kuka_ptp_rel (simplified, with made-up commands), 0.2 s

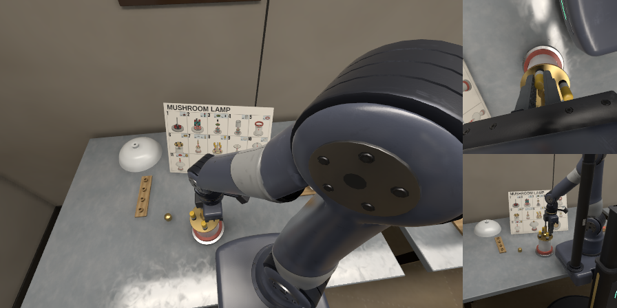R joints -42 12 126 0 42 -48, 245 168 157, 0 0 -100, -100 0 0, 14. Torso joints 512. Base. Head -7 53. Camera 14 145 749, 60 -7 -80, -12 -99 0

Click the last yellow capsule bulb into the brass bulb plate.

PTP_REL {A1 0.21, A2 0.06, A3 0.00, A4 0.05, A5 -0.18, A6 -0.24}
GRIP(29.9)
